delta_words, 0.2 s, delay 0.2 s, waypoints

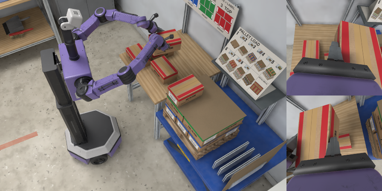R 156 1318 1421, 44 74 51, 48 28 -83, 0. L 129 1317 1578, 77 61 18, 25 -4 -97, 0. Base. Camera 1705, -1 80 60, 100 2 0

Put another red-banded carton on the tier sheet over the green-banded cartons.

R left 4 up 2 away 6 tipaway 1 ccw 1 L near 8 tipaway 0 open 1 B500500494
